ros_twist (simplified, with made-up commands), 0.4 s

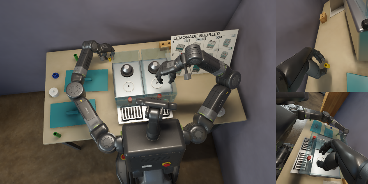R 355 -102 347, -19 -2 -98, 25 97 -7, 27, tips 15 25 125, 24 67 125, 7 68 126, -10 40 66, -22 39 59. L 710 200 52, -2 3 -100, -50 86 4, 24, tips 15 -28 124, 24 -66 126, 6 -67 125, -10 -41 66, -21 -39 60. Base. Camera -74 97 1343, 36 -5 -93, -12 -99 1

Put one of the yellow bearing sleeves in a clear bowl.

right_twist: {linear: {x: 0.000, y: 0.000, z: 0.000}, angular: {x: 0.00, y: 0.00, z: 0.00}}
right_gripper: {position: 0.027}
right_thumb: {thumb_x: 0.000, thumb_y: 0.000, thumb_z: 0.000}
right_index: {index_x: 0.000, index_y: 0.000, index_z: 0.000}
right_middle: {middle_x: 0.000, middle_y: 0.000, middle_z: 0.000}
right_ring: {ring_x: 0.000, ring_y: 0.000, ring_z: 0.000}
right_little: {little_x: 0.000, little_y: 0.000, little_z: 0.000}
left_twist: {linear: {x: -0.002, y: 0.004, z: -0.061}, angular: {x: 0.00, y: 0.00, z: 0.00}}
left_gripper: {position: 0.023}
left_thumb: {thumb_x: 0.000, thumb_y: -0.003, thumb_z: 0.000}
left_index: {index_x: 0.000, index_y: 0.004, index_z: 0.000}
left_middle: {middle_x: 0.000, middle_y: 0.004, middle_z: 0.000}
left_ring: {ring_x: 0.000, ring_y: 0.000, ring_z: 0.000}
left_little: {little_x: 0.000, little_y: 0.000, little_z: 0.000}
cmd_vel: {linear: {x: 0.000, y: 0.000}, angular: {z: 0.000}}
